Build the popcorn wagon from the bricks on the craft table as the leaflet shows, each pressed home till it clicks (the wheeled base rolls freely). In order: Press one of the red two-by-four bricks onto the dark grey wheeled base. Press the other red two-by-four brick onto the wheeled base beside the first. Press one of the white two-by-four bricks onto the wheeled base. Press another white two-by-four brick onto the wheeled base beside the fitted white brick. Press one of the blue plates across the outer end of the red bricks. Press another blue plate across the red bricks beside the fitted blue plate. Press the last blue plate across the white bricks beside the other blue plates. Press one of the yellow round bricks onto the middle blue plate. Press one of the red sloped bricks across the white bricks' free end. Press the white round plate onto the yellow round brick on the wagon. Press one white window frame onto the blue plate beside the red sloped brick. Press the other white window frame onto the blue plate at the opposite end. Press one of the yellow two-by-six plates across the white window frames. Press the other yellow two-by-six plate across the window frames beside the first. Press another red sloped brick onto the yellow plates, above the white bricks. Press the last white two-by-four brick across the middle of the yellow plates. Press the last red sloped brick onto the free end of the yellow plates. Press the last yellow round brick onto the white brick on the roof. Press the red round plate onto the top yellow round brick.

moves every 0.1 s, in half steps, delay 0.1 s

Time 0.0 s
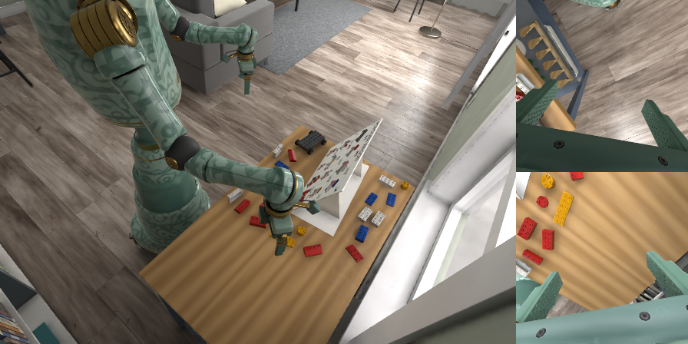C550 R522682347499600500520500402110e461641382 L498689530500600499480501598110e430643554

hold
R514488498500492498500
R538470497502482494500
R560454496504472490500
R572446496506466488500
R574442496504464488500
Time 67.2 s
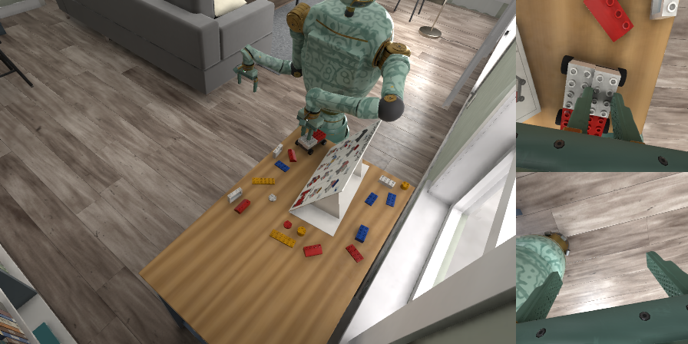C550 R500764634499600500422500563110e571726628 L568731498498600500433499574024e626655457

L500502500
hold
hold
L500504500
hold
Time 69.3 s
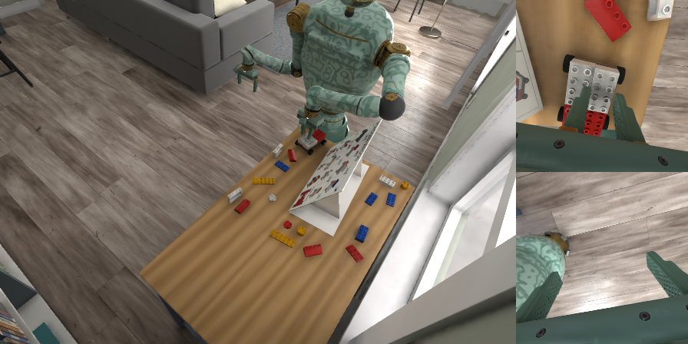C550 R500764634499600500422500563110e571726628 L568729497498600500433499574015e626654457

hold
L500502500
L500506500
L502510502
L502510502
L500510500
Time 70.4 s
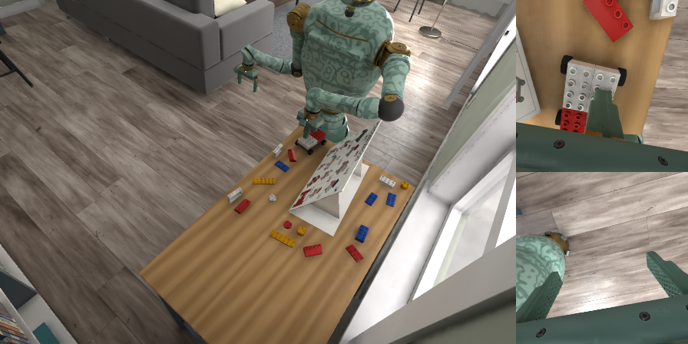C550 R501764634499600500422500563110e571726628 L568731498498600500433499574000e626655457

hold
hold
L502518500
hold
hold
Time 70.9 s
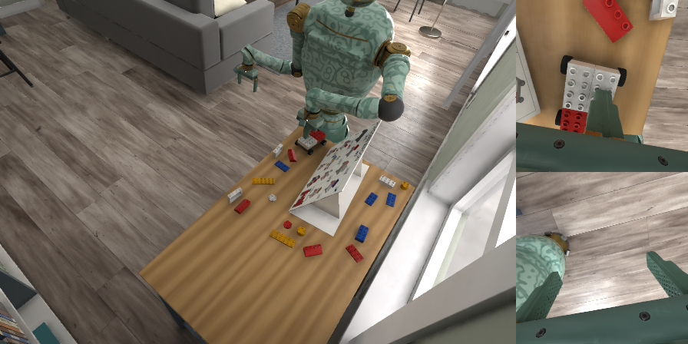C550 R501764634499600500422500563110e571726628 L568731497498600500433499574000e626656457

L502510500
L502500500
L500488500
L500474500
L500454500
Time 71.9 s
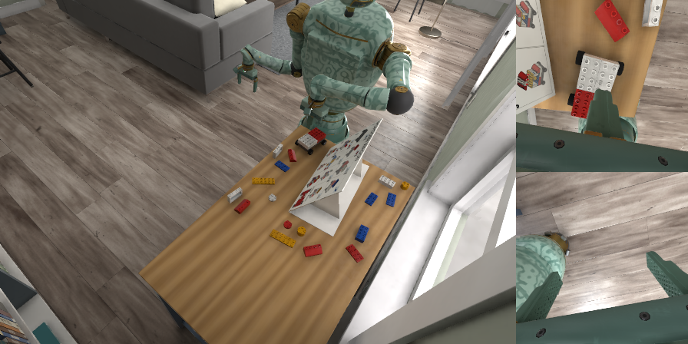C550 R500764634499600500422500563110e571726628 L570712495498600500429499571000e631644456

L560408431502454500540
L563412427500452498540
L563412425500452498540e589458511
L563414425500450498531
L568420422500448498500
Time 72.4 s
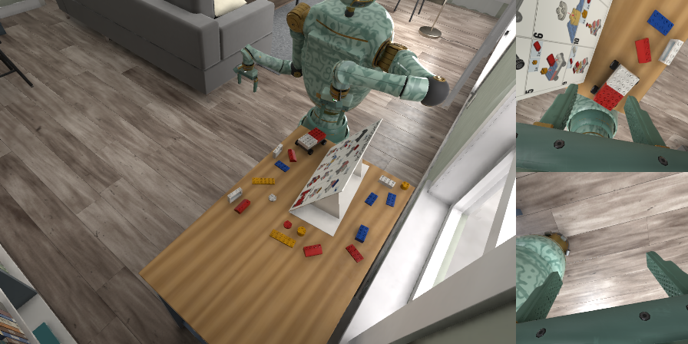C550 R500764634499600500422500563110e571726628 L585688478498600500408498538075e655633456

L571428417500446498500
L574440411500442498500
L578450408500440498500
L583468404500438498500
L584482401500436498500
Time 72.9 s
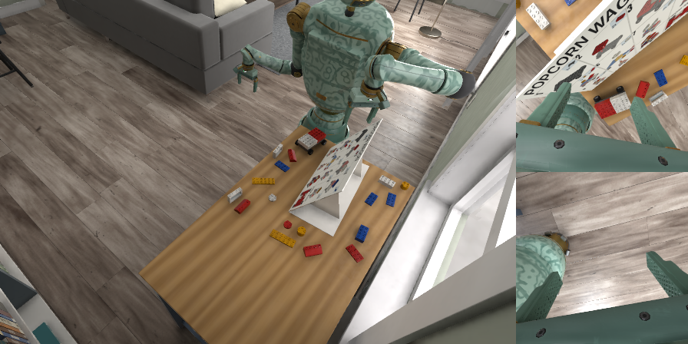C550 R500764634499600500422500563110e571726628 L603670456497600500401497490077e676630461

L586498399501434496500
L586508399499434496500
L583528404498438498500
L575550415498446498500
L550584444498464498500
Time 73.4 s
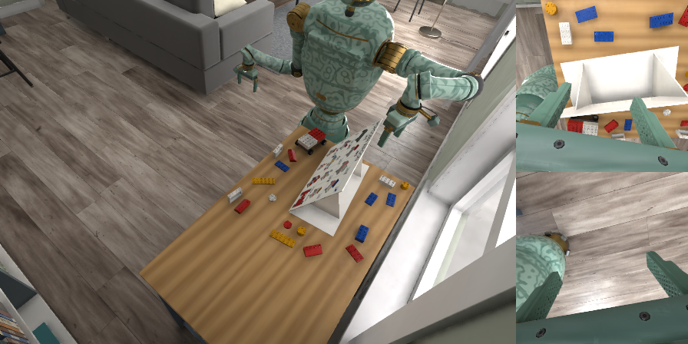C550 R500764634499600500422500563110e571726628 L625670430497600501422498438077e687635465

L527614472498480498500
L512630492
L506632499
L504632503e502524498
L504632503
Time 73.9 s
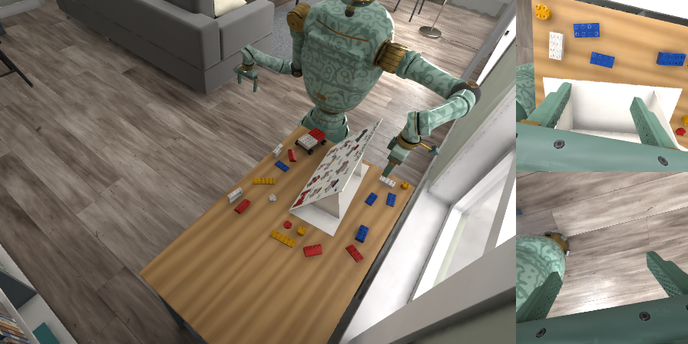C550 R500764634499600500422500563110e571726628 L631698422498600500434499425077e691645465

L502626502
L504618503
L502592500
L502564500
L502534500
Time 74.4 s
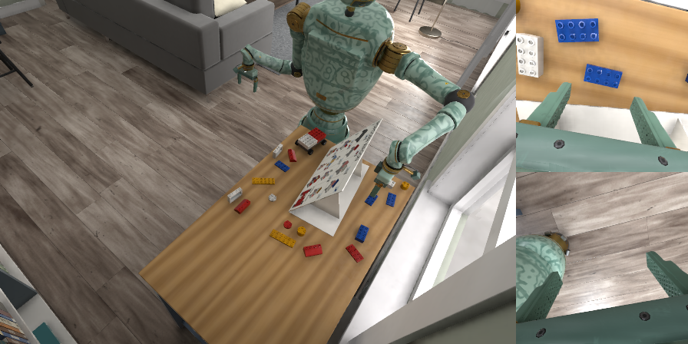C550 R500764634499600500422500563110e571726628 L631728422498600501434499425077e688651464

hold
hold
hold
L502520500498500500500
L502540500
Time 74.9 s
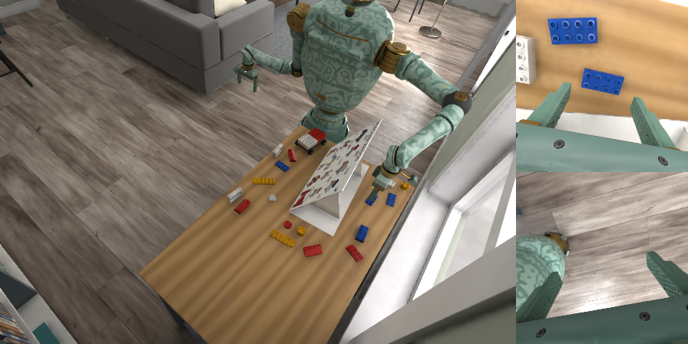C550 R500764634499600500422500563110e571726628 L632733422498600500434499425077e687652463

L502550500498502500500
L502546500
L502534500
L502520500
hold
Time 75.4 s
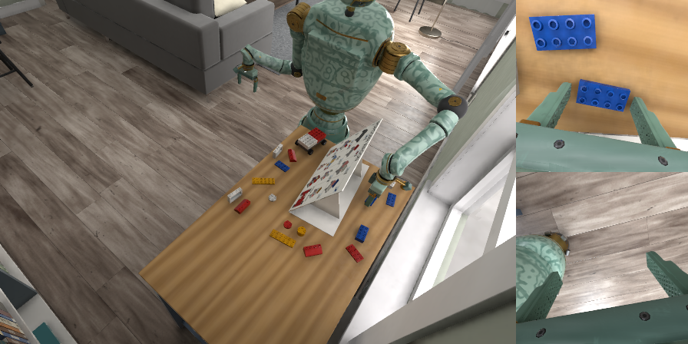C550 R500764634499600500422500563110e571726628 L632744422498600499434498425077e684655462

L500500502500500500460
L500498502500500500460
L500500500500500500460
L500500500500500500490
L500496500500500500490
L500474502500500500490
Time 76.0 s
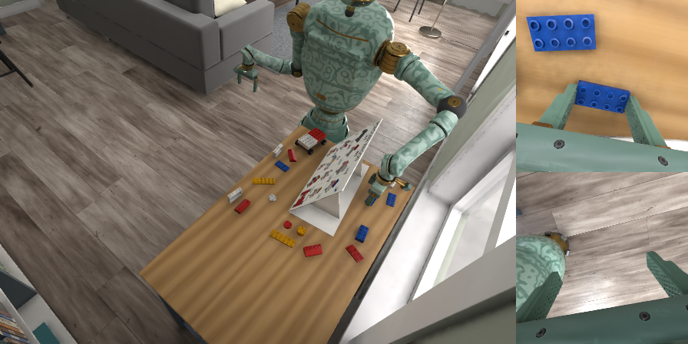C550 R500764634499600500422500563110e571726628 L632745422498600499434498425063e684656462

L500446500
L498414500
L498392500e521466510
L498378500
L498374500
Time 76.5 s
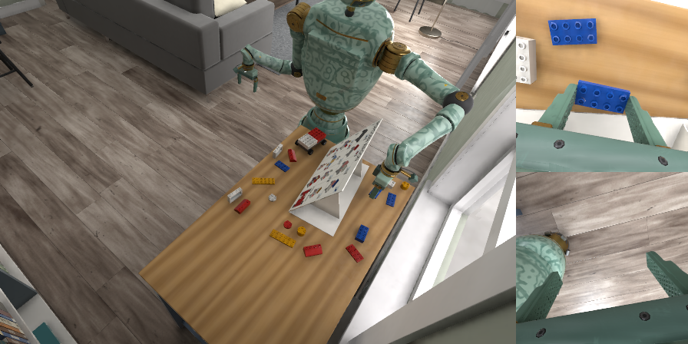C550 R500764634499600500422500563110e571726628 L632731422498600498434498425063e688651464

L498372500
L498370500
L498370500
L496370501
L492374509500504498500
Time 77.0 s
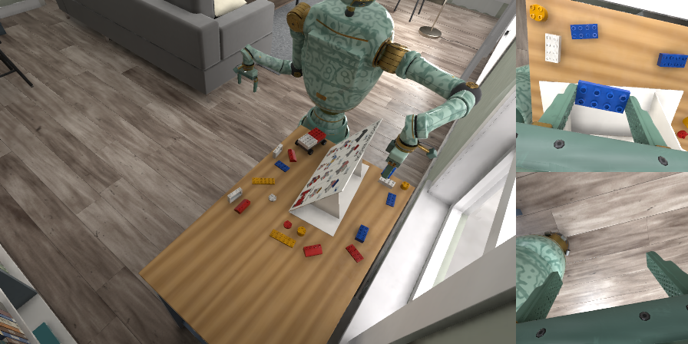C550 R500764634499600500422500563110e571726628 L632695422498600498433497425063e692644466

L486382522500512498500e482456497
L469408554500532500500e488460500
L451442585500550500500
L442472606502560498500
L438488613502564498500
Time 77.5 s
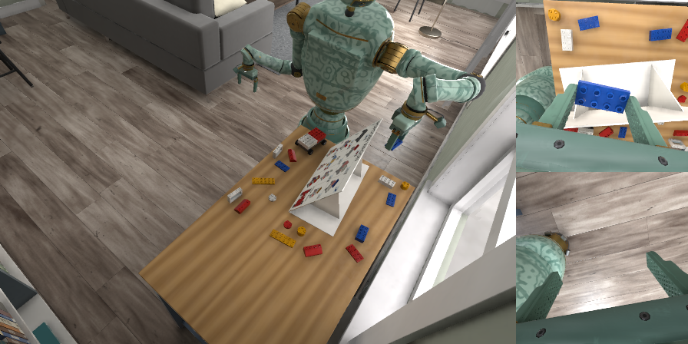C550 R501764634499600500422500563110e571726628 L626670433498600498420497441063e689636466

L440504614502564500500
L440516614502564500500
L441528612502562500500
L441540608502562500500e454486482
L446552604502560500500e442490480
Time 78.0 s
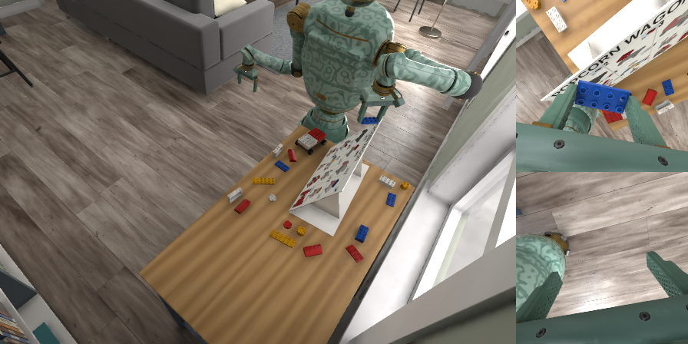C550 R500764634499600500422500563110e571726628 L611671462499600497400499493063e682632463

L449562601502556500500
L450574595502552500500
L452582589504550501500
L455584586504550503500
L457588586502550502500
